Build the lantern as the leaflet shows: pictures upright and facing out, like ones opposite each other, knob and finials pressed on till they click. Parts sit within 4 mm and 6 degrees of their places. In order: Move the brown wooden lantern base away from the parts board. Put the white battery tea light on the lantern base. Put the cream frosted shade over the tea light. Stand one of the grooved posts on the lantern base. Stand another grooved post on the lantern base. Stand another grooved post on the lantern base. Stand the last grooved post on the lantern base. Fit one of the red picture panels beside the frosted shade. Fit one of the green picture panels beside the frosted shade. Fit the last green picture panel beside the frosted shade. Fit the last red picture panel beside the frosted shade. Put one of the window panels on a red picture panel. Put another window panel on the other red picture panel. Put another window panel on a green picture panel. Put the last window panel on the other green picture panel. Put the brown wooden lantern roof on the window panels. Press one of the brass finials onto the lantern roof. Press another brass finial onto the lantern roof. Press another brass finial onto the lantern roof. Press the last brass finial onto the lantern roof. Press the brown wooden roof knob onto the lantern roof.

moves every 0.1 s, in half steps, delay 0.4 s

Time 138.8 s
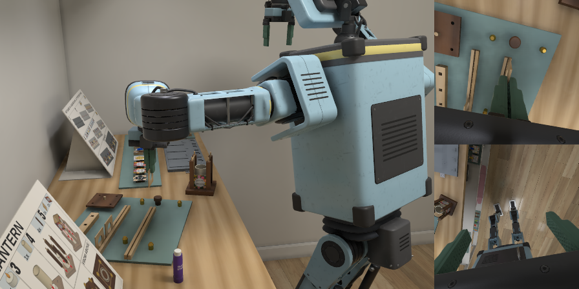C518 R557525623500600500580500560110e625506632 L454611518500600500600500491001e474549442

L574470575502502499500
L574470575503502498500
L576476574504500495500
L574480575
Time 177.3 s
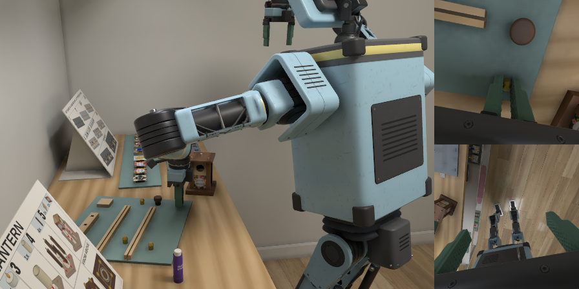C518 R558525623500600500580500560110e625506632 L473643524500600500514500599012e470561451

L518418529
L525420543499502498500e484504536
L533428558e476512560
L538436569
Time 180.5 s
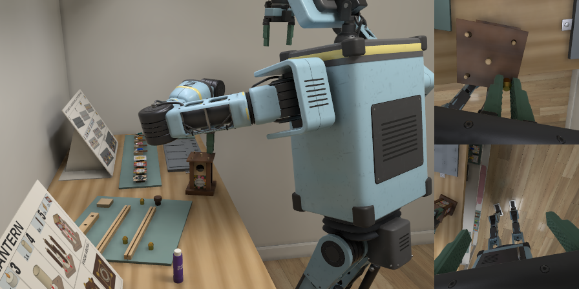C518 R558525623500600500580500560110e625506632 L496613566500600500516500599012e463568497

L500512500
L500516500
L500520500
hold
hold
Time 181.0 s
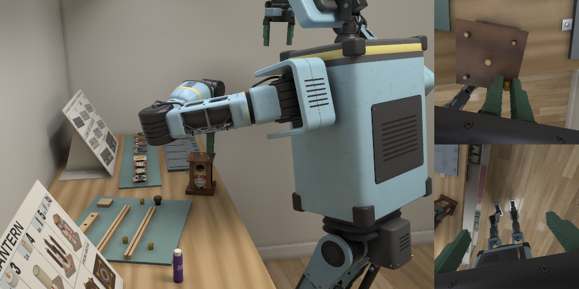C518 R558525623500600500580500560110e625506632 L496614566500600500516500599012e463568497

L499512498
L499506498
L499502498
L499498498
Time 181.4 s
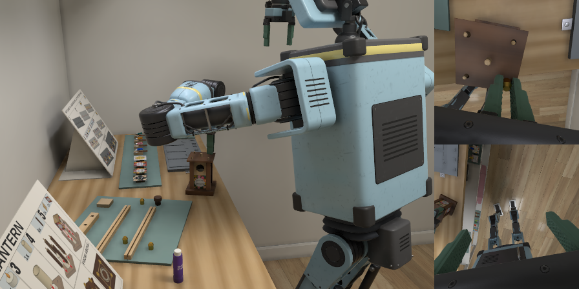C518 R558525623500600500580500560110e625506632 L496614566500600501516500599012e463569497

L500494500
L500492500
hold
hold
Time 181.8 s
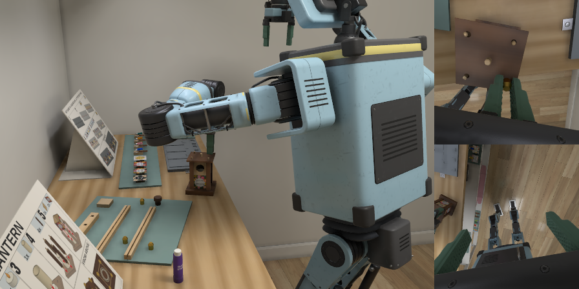C518 R557525623500600500580500560110e625506632 L496614566500600500516500599012e463569497

hold
L500502500
L500506500
L500508500
L500506500
hold
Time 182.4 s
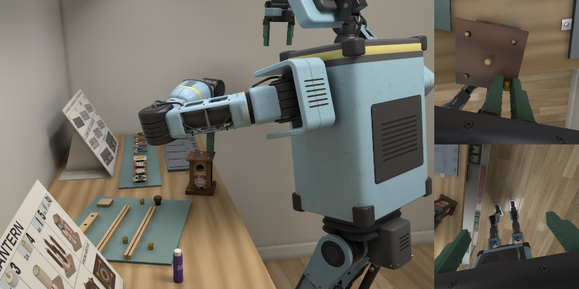C518 R558525623500600500580500560110e625506632 L496613566500600500516500599012e463568497

hold
L500504500500500500512
hold
hold
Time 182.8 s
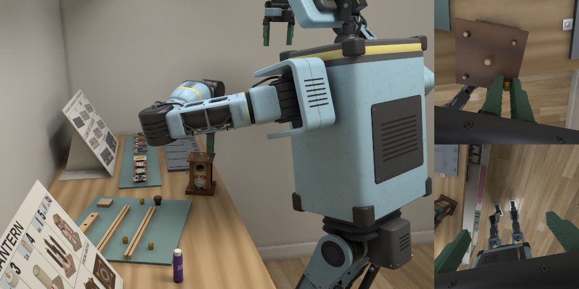C518 R558525623500600500580500560110e625506632 L496614566500600500516500599012e463569497

hold
L500498500
hold
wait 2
L500474500
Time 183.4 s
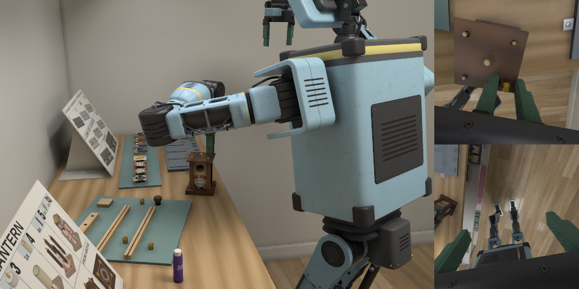C518 R558525623500600500580500560110e625506632 L496615566500600500516500599024e463569497

L496450498500500500503
L476454480
L452472463498502501500
L432494448
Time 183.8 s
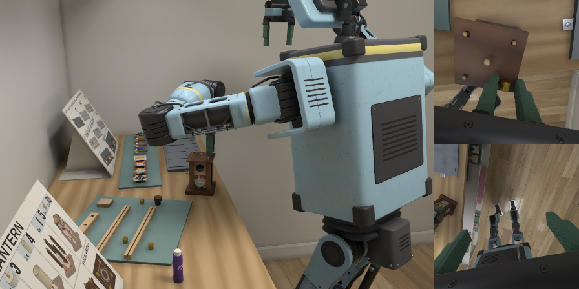C518 R558525623500600500580500560110e625506632 L496614566500600500516500599024e463569497

L421512443500502500500e499480411
L420522441499502498500
L420522441500504500500
L420524441500504500500
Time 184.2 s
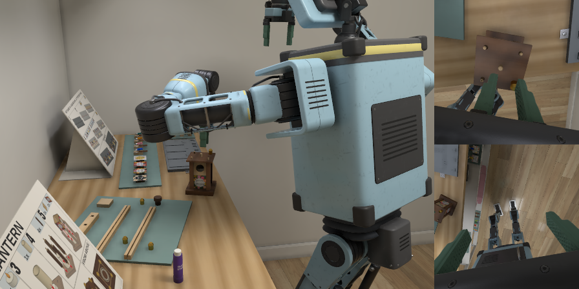C518 R558525623500600500580500560110e625506632 L487605559499600500517500598027e461564488

L418524442500502500500
L421530443500502500500
L424536443500502500500
L426546447500502500500
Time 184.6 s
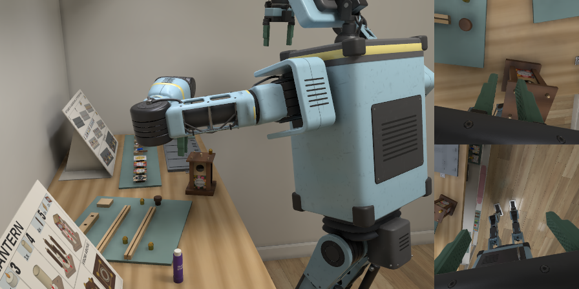C518 R558525623500600500580500560110e625506632 L469610546500600500520500598027e463560469

L432554452500502500500
L445566460500502500500
L457574469
L474568484
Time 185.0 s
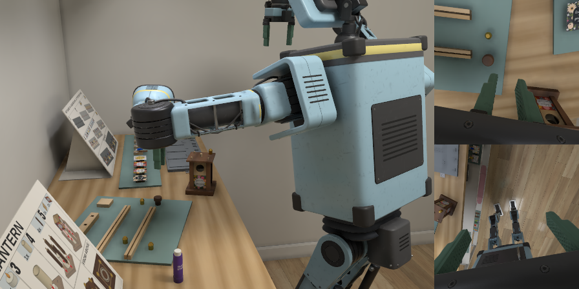C518 R558525623500600500580500560110e625506632 L454617535500600500521500598027e466558460

L491550494
L499528498
hold
hold
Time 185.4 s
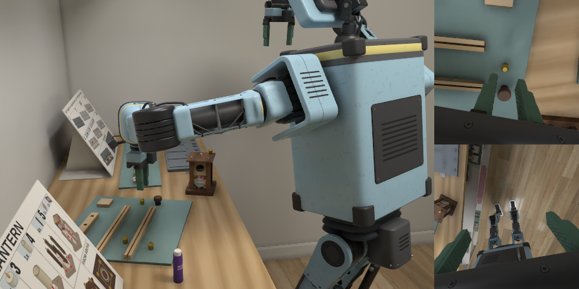C518 R557525623500600500580500560110e625506632 L443632527501600500522500598027e467559456

hold
L500506503
L500514503
L501524502
L500528500
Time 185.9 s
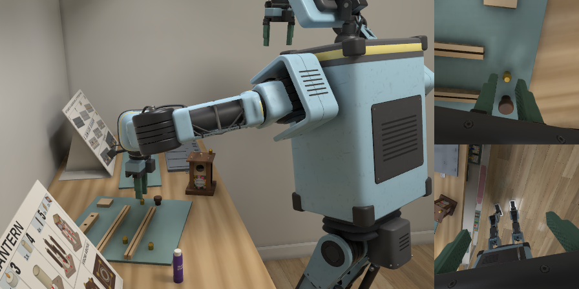C518 R558525623500600500580500560110e625506632 L443637527500600500522500598027e467561456

L500522500
L500512500
hold
L500500500
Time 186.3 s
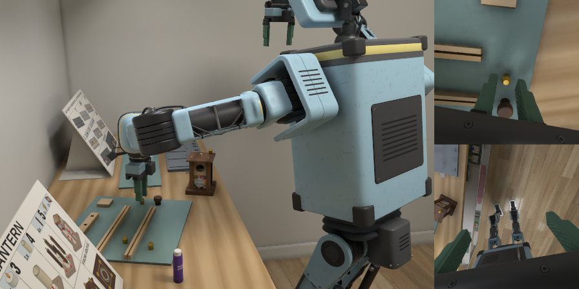C518 R558525623500600500580500560110e625506632 L443640527500600500522500598027e467562457

L500498500500500500473
L500500500
hold
hold
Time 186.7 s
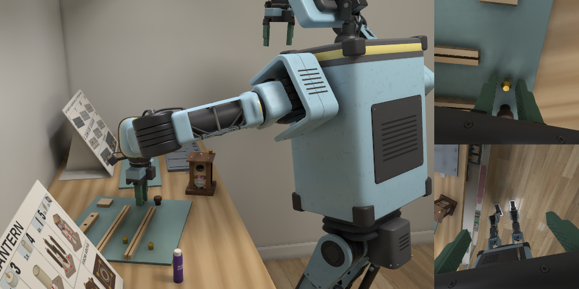C518 R558525623500600500580500560110e625506632 L443643527500600500522500598027e467563458

hold
hold
L500484500
L502466503
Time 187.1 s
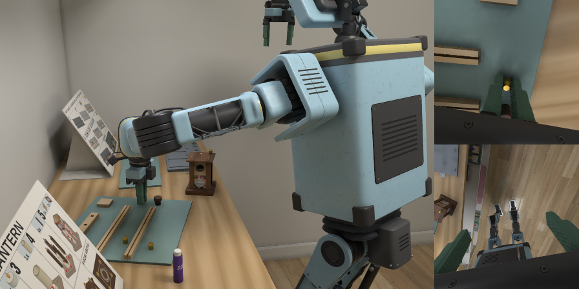C518 R558525623500600500580500560110e625506632 L443643527500600500522500598013e467563458

L519450521501502502500
L539446539e493490515
L551446552500504500500e489494527
L558448559499504498500
L562450561499504498500
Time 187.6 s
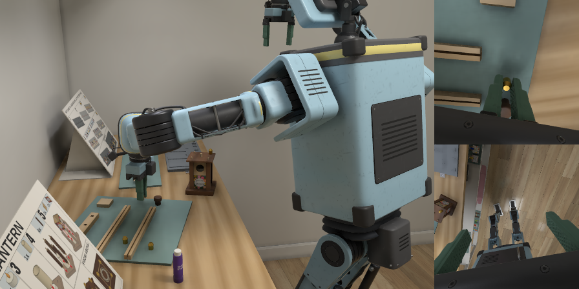C518 R557525623500600500580500560110e625506632 L444636529500600500523500597013e467562457

L561448563500504500500
L561448563500506500500
L561448563
L562448564500504500500
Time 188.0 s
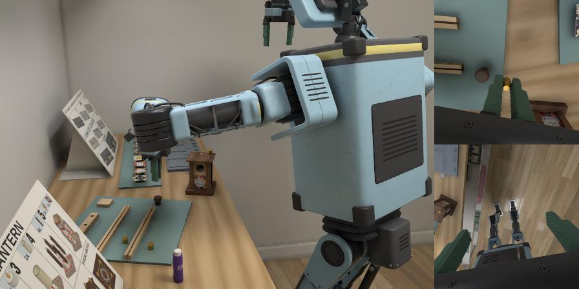C518 R558525623500600500580500560110e625506632 L456625541500600500525500597013e465562465

L561450563500506500500e491496575
L560452561
L556458556499504498500
L540484540
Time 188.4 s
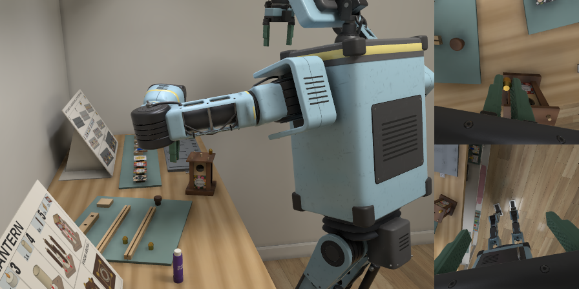C518 R558525623500600500580500560110e625506632 L470613555500600500529500596013e462564478

L520510522
L507516507
hold
hold
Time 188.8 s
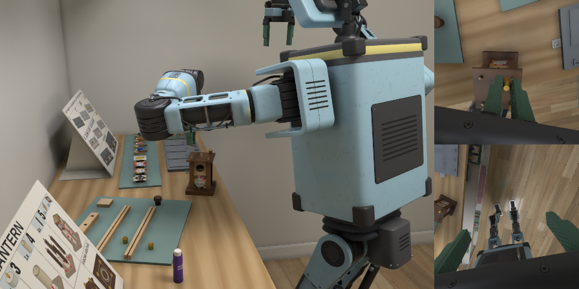C518 R558525623500600500580500560110e625506632 L481605566500600500532500595013e461563491

hold
L500508500
L500516500
L497518500
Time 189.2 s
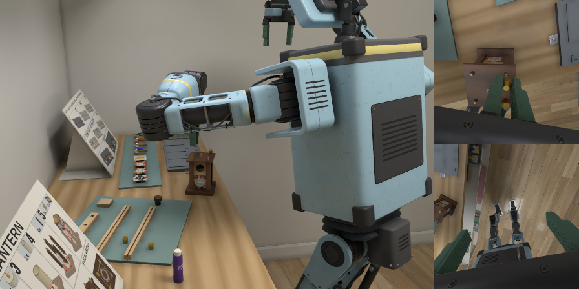C518 R557525623500600500580500560110e625506632 L482607568500600500532500595013e462564494

L497516500
L500512500
L500510500
L500508500
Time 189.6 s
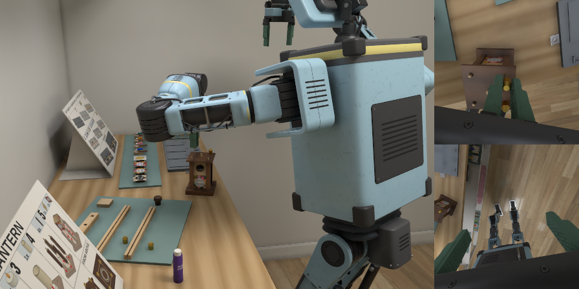C518 R558525623500600500580500560110e625506632 L482609568500600500532500595013e462565494

L500508500
L500506500
hold
hold
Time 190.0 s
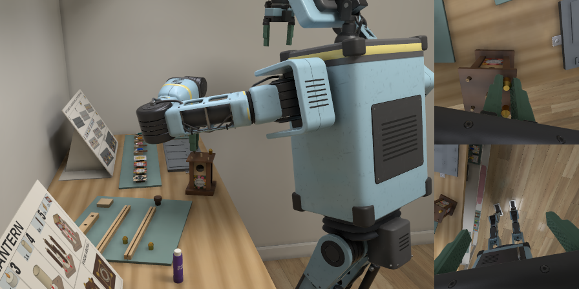C518 R558525623500600500580500560110e625506632 L482612568500600500532500595013e462566494

hold
L500504500
L500508500
L500510500
L500512500
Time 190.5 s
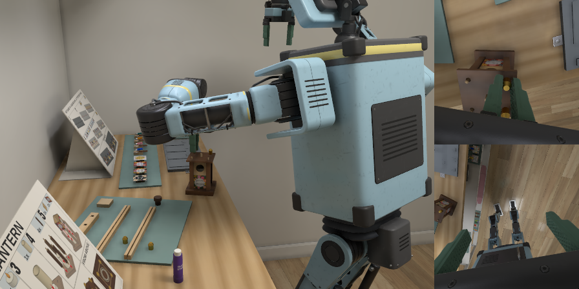C518 R558525623500600500580500560110e625506632 L482613568500600500532500595013e462566494

L500516500
L502518499
hold
hold
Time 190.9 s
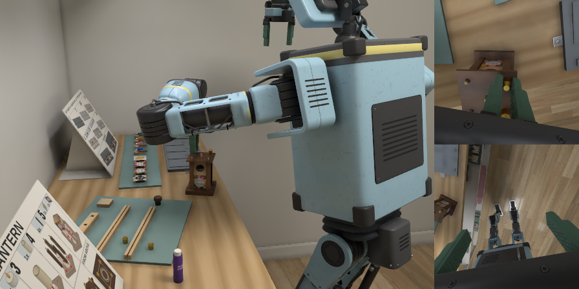C518 R558525623500600500580500560110e625506632 L482614568500600500532500595013e462567493

L500512500
L500506500
L500500500
L500496500
L500494500
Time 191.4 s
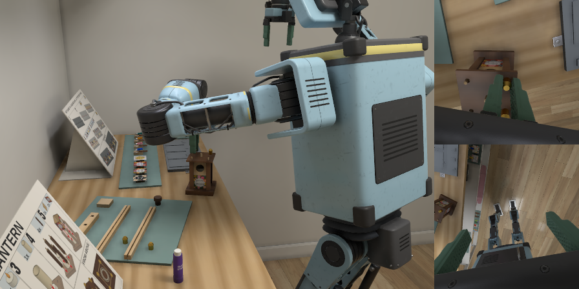C518 R558525623500600500580500560110e625506632 L482614568500600500532500595013e462567494

L500492500
hold
hold
hold
